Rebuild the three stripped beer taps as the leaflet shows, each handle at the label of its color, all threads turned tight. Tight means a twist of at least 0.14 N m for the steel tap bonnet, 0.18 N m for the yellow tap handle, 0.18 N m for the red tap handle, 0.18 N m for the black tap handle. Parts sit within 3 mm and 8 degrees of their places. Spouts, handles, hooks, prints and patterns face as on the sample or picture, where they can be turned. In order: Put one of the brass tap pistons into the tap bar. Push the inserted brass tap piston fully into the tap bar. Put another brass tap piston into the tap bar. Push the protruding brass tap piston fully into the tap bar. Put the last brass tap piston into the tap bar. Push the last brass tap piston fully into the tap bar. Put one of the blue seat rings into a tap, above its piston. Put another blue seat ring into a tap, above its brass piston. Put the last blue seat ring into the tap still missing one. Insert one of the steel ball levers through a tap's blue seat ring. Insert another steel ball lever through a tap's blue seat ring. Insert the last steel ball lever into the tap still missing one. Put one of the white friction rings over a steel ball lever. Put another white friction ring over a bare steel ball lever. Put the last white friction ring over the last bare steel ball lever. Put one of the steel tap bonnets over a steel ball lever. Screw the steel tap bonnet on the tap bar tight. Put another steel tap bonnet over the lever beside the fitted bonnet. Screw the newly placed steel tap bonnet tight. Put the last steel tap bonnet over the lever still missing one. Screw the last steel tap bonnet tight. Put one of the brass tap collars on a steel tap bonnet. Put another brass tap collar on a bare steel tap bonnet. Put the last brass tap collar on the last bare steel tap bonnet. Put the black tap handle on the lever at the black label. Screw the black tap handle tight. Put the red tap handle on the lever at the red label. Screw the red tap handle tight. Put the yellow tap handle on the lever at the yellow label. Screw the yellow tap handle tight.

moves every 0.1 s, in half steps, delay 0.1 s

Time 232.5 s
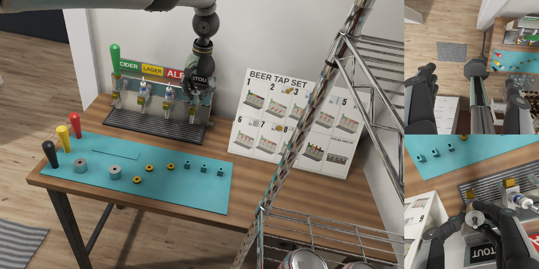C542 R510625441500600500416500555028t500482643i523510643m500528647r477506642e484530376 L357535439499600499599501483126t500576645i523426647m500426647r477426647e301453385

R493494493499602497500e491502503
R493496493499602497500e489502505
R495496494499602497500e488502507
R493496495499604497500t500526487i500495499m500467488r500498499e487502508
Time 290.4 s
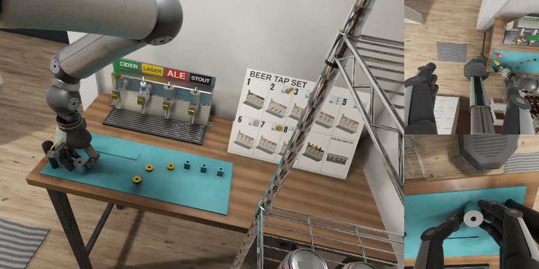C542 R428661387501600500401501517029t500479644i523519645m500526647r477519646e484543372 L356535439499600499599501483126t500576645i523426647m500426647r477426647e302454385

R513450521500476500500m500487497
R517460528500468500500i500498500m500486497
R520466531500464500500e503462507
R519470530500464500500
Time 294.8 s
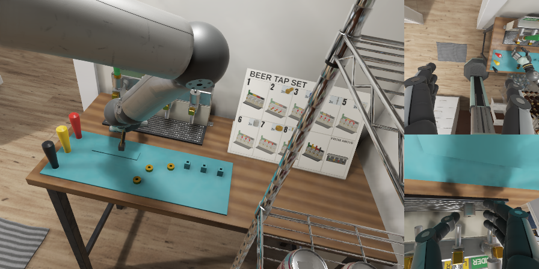C542 R456656432494571570400500491044t500468645i523530647m500530646r477530647e502549347 L357536439499600499599501483126t500576645i523426647m500426647r477426647e302454385

hold
hold
hold
hold
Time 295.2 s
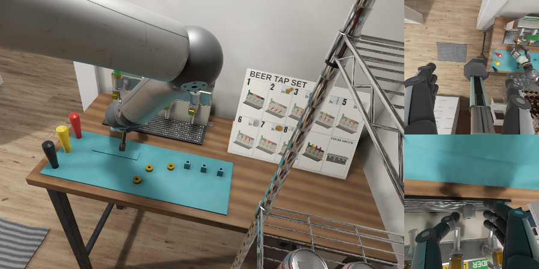C542 R456657433494571570400500491044t500468645i523530647m500530646r477530647e502550347 L357535439499600499599501483126t500576645i523426647m500426647r477426647e302454385

R506502516
R512506532e484502523
R507508536
R500506536
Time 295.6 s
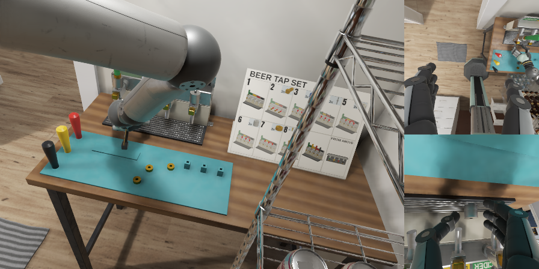C542 R458658438494571570400500491044t500468645i523530647m500530646r477530647e500550350 L357535439499600499599501483126t500576645i523426647m500426647r477426647e302454385

R497504529
R495500521
R496498509
hold
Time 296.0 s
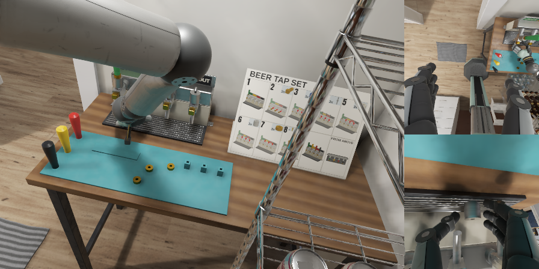C542 R458659444494571570400500491044t500468645i523530647m500530646r477530647e497552353 L357535439499600499599501483126t500576645i523426647m500426647r477426647e302454385

hold
hold
hold
R499498502
R499498504
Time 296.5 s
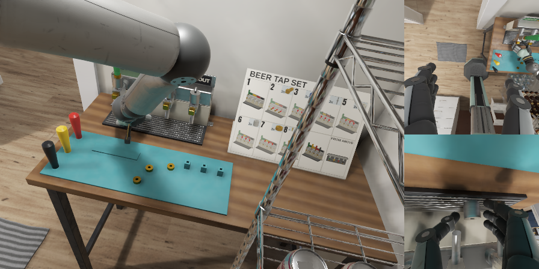C542 R458659444494571570400500491044t500468645i523530647m500530646r477530647e497552353 L357535439499600499599501483126t500576645i523426647m500426647r477426647e302454385

R498498503
hold
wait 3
Rt500502500i500498500m500499500r500498500
Rt500505500i500494500m500495500r500495500
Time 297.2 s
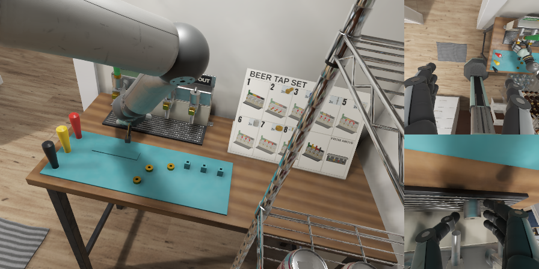C542 R458659445494571570400500491044t500468645i523530647m500530646r477530647e497552354 L357535439499600499599501483126t500576645i523426647m500426647r477426647e302454385

Rt500509500m500492500r500491500
Rt500505500i500494500m500495500r500495500
Rt500505500i500494500m500495500r500495500
Rt500501500i500499500m500499500r500499500
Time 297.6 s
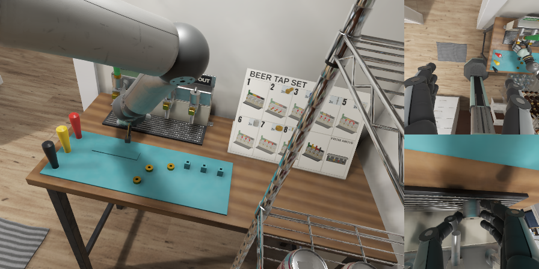C542 R458659445494571570400500491033t500474645i523524647m500525646r477524647e497552354 L357535439499600499599501483126t500576645i523426647m500426647r477426647e302454385

Rt500505498i500498499m500498499r500498499
Rt500507498m500497499r500498499
Rt500505498m500498499
Rt500505499i500498500m500495499r500498500
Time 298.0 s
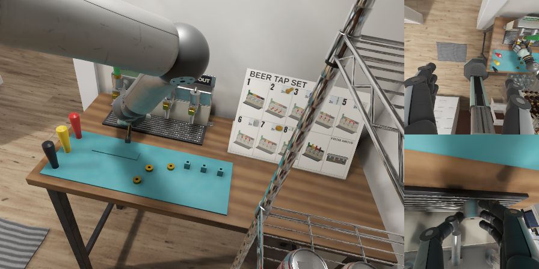C542 R458659445494571570400500491030t500477644i523521646m500525646r477521646e497552354 L357535439499600499599501483126t500576645i523426647m500426647r477426647e302454385

hold
Rm500494499
R498496496r500499500
R500492483t500505499i500499500m500493499r500498500
R501486467
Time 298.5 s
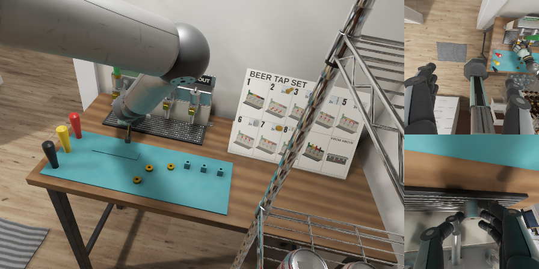C542 R458659444494571570400500491030t500477644i523520646m500525647r477519646e498551353 L357535439499600499599501483126t500576645i523426647m500426647r477426647e302454385

R499486451t500506499i500498500
R495492443m500492498r500499500e517492478
R488498436t500507498i500498499m500491497r500498499e515496479
R484498435t500507498e513500477
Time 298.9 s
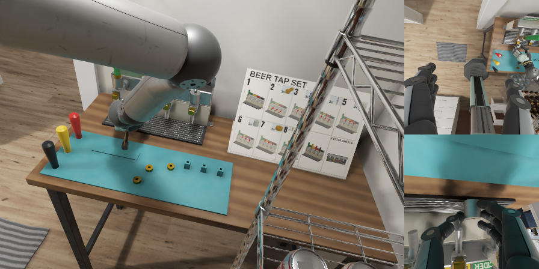C542 R457658434494571570400500491029t500478645i523518646m500525647r477518646e501550348 L357535439499600499599501483126t500576645i523426647m500426647r477426647e302454385

R482500434t500508498i500498500m500490498
R482502437i500499500r500498500
R484502448m500489498
R489500463t500507498m500490498r500499500
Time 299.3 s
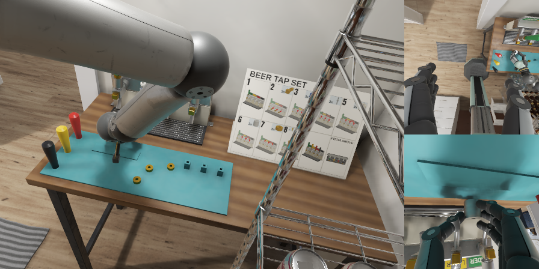C542 R454658419494571570400500491029t500479645i523517646m500525647r477515645e504550341 L357535439499600499599501483126t500576645i523426647m500426647r477426647e302454385

R494498481t500505499m500491498r500501501
Rt500503499i500501500m500492498r500502501
R498498499t500502500m500493498
Rt500501499i500502500r500502500
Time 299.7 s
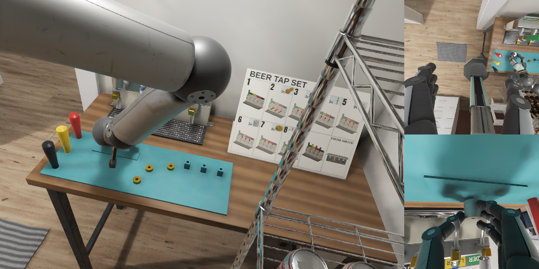C542 R453658417494571570400500491029t500478645i523517646m500525648r477516646e505551340 L357535439499600499599501483126t500576645i523426647m500426647r477426647e302454385

Rm500494498r500502500
Rt500502500i500502501
Rt500504499i500500501m500493498
Rt500507498i500498500m500491498r500498500
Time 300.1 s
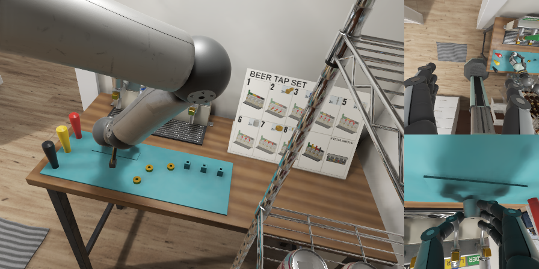C542 R453658417494571570400500491030t500477645i523519646m500524647r477518646e505551340 L357535439499600499599501483126t500576645i523426647m500426647r477426647e302454385

Rt500509497i500497499r500497499
R498504499t500508498
R498508499t500506499m500492499r500499500
R497508498t500504499i500501500m500493498r500501500
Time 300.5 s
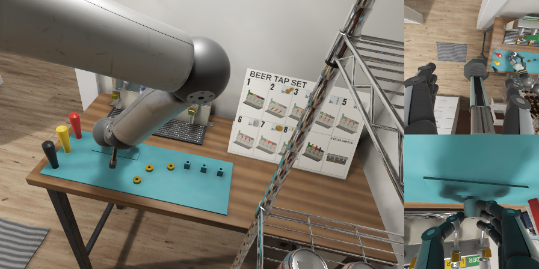C542 R453659417494571570400500491029t500478645i523517646m500525647r477516645e504551341 L357535439499600499599501483126t500576645i523426647m500426647r477426647e302454385

R497506498t500503499
Rt500502499i500502500m500493498r500502500
Ri500502501m500494499r500502501
Rm500493498
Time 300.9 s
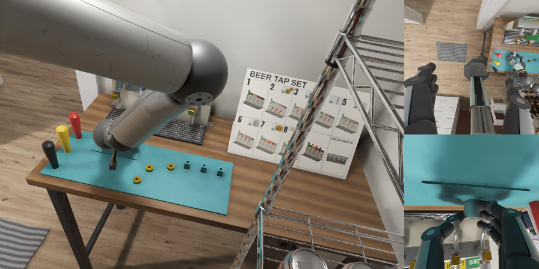C542 R453660417494571571400500491030t500477645i523518646m500524647r477518646e504552341 L357535439499600499599501483126t500576645i523426647m500426647r477426647e302454385

Rt500506498i500499500m500492498r500499500
Rt500507498
hold
Rt500505499m500494499
Rt500501500i500501500m500498500r500501500
Rt500499500m500501500
Ri500502500r500502500
Rt500499499i500502500r500502500
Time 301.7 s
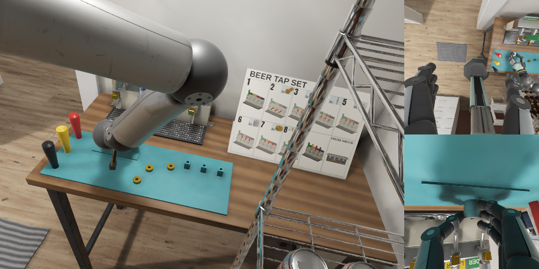C542 R453661417494571570400500491031t500476645i523518646m500525647r477518646e504552341 L357535439499600499599501483126t500576645i523426647m500426647r477426647e302454385

Rt500498500i500502500m500501500r500502500
Rt500496500i500504500m500503500r500504500
Rt500493500i500508500m500506499r500509500
Rt500493500i500510500m500507499r500510500
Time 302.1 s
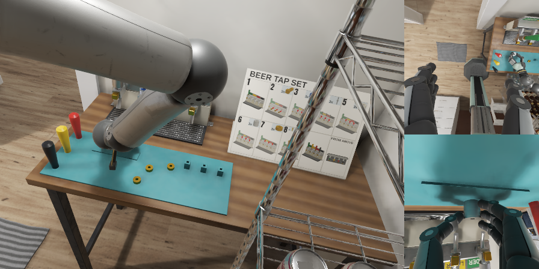C542 R453661417494571570400500491035t500474645i523521646m500527647r477521646e504552341 L357535439499600499599501483126t500576645i523426647m500426647r477426647e302454385

Ri500508501m500504500r500508501
Ri500507501m500501500
Ri500506501
Rr500501500
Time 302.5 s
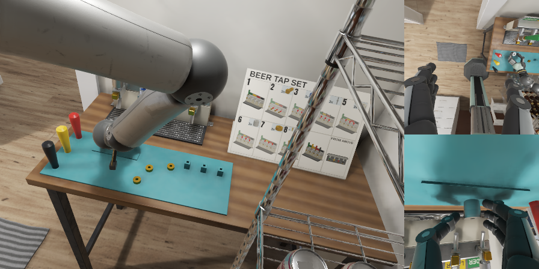C542 R453660417494571571400500491046t500468645i523530646m500532647r477530647e504552341 L357535439499600499599501483126t500576645i523426647m500426647r477426647e302454385

Ri500505501r500501500
hold
R499498497494494498500
R498498499487488498500i500504500
R498496499481482496500
R500494500477476494500
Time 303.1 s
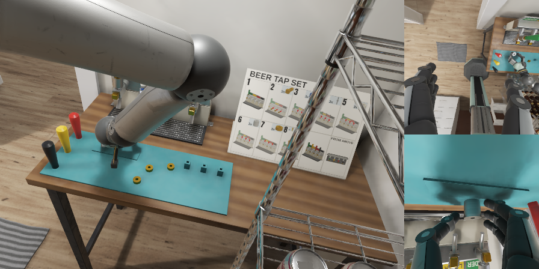C542 R453660418491574567401500487046t500468645i523531647m500532647r477531647e505550342 L357535439499600499599501483126t500576645i523426647m500426647r477426647e302454385

R502492504477474494500i500502500
R501492506477476494500i500498500
R499492504477476491500i500497500
R499494504475476490500
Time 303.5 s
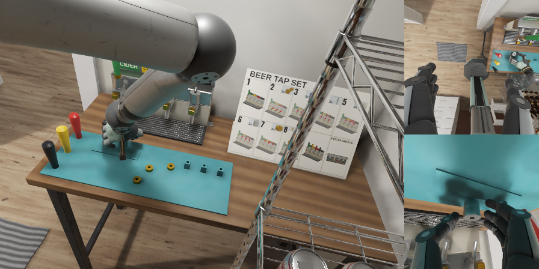C542 R453660418483585549405500467046t500468645i523533647m500531647r477531647e505542347 L357535439499600499599501483126t500576645i523426647m500426647r477426647e302454385

R498494503476476489500
R498494503478474490500
R498494503479474488500
R498494503479476485500
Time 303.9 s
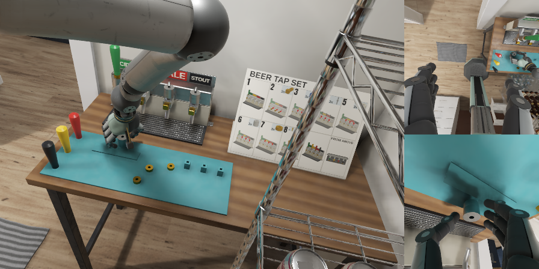C542 R453659418482594530413500450046t500468645i523531647m500531647r477531647e501538356 L357535439499600499599501483126t500576645i523426647m500426647r477426647e302454385

R497494501479476485500
R496494502480476484500
R498496503482476483500
R496496502484478484500e460502541
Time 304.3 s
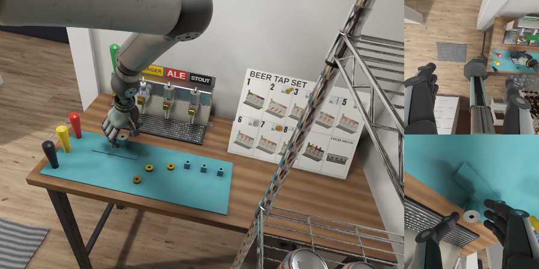C542 R453658418488598515423500437046t500468645i523531647m500531647r477531647e495536364 L357535439499600499599501483126t500576645i523426647m500426647r477426647e302454385

R497496501486480485500
R497496498487484487500
R497496501491488492500
R497498501495492494500
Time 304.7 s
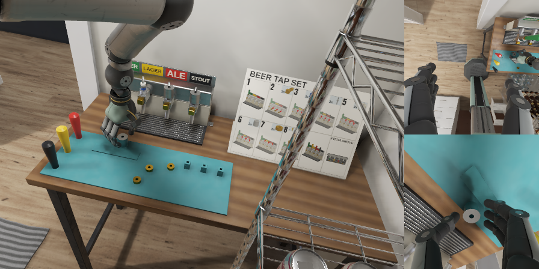C542 R452658419498600502434500425046t500468645i523531647m500531647r477531647e486535373 L357535439499600499599501483126t500576645i523426647m500426647r477426647e302454385

hold
hold
hold
hold
hold
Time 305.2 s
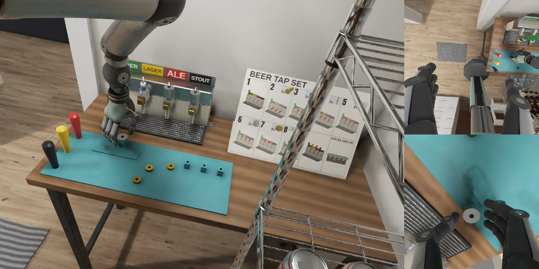C542 R452658419500600500436500423046t500468645i523531647m500531647r477531647e485535374 L357535439499600499599501483126t500576645i523426647m500426647r477426647e302454385

R497506501
R496514502
R497516501
R498512499
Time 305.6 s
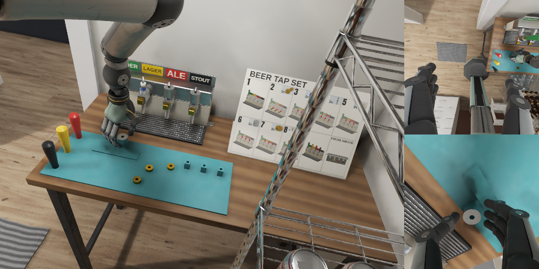C542 R452661419500600500436500423046t500468645i523531647m500531647r477531647e484537374 L356535439499600499599501483126t500576645i523426647m500426647r477426647e302454385

R499506497
hold
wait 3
Rt500504500i500496500m500496500r500496500
Rt500507500i500493500m500493500r500493500
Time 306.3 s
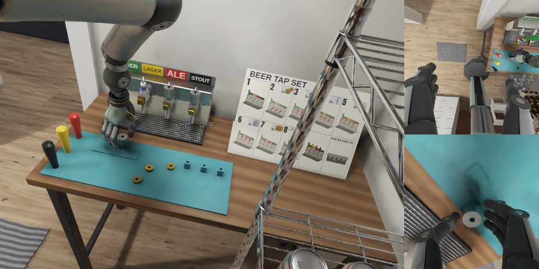C542 R452662419500600500436500423046t500468645i523531647m500531647r477531647e483538374 L356535439499600499599501483126t500576645i523426647m500426647r477426647e302454385

Rt500510500i500490500m500490500r500495500
Rt500505500i500495500m500495500r500495500
Rt500505500i500495500m500495500r500495500
Rt500503499i500499499m500498499r500498499
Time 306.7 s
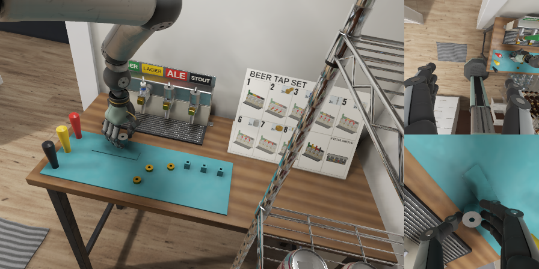C542 R452662419500600500436500423032t500475645i523523647m500524647r477523647e483538375 L357535439499600499599501483126t500576645i523426647m500426647r477426647e302454385

Rt500508498i500497499m500496499r500497499
Rt500512496i500496499m500493498r500496499
R498486499i500496499r500496499
R498462499500498500500t500512496i500495499m500489497r500495499
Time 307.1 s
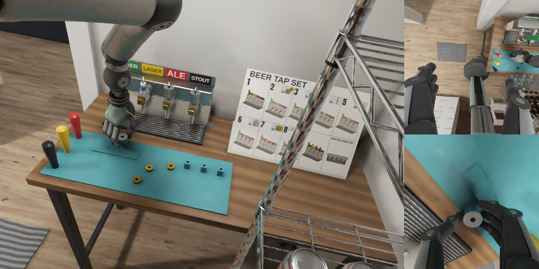C542 R452661419500600500436500423029t500479644i523519646m500526647r477519646e484537374 L357535439499600499599501483126t500576645i523426647m500426647r477426647e302454385

R502442504500490500500t500510497i500496499m500487497
R507434512500478500500
R509434518500470500500m500486497r500498500
R508440520500468500500t500507498m500487497r500499500
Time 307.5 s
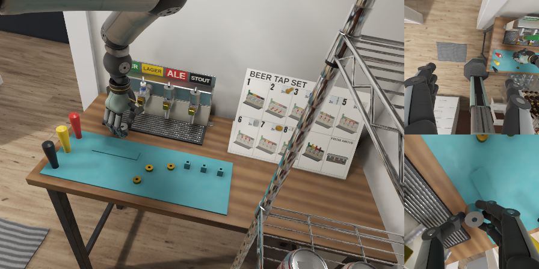C542 R453649421500600501445500417029t500480644i523516645m500527648r477516645e486531374 L357535439499600499599501483126t500576645i523426647m500426647r477426647e302454385

R510442521500466500500t500506498m500489497
R511444520498466499500t500505498i500501500r500501500
R511444520498466499500t500504499m500490497
R511444520500466500500i500502501m500490498
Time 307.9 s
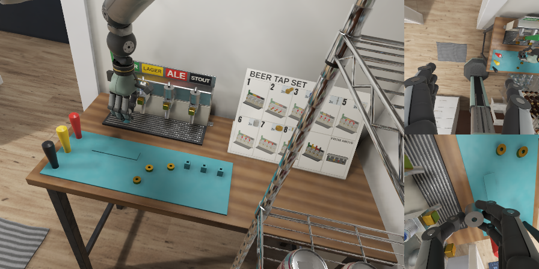C542 R456637426500600500468500405029t500479644i523516645m500526648r477516645e487522374 L357535439499600499599501483126t500576645i523426647m500426647r477426647e302454385

R511442520500466500500i500501501m500488497
R511442520500466500500
R510442521500466500500
R510444521500466500500m500491498
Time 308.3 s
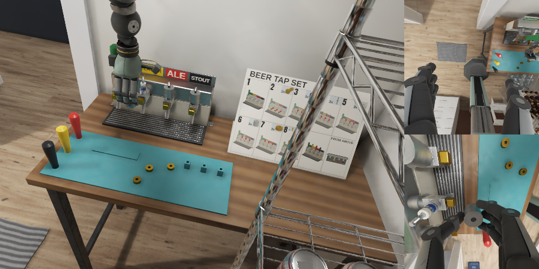C542 R459623432500600500497500400029t500478645i523517646m500525647r477517645e487512374 L357535439499600499599501483126t500576645i523426647m500426647r477426647e302454385

R510444521500466500500e492482504
R510442521500466500500t500504499r500501501e493480503
R511446522500468500500i500501500e485472507
R512452528500468500500e479476513
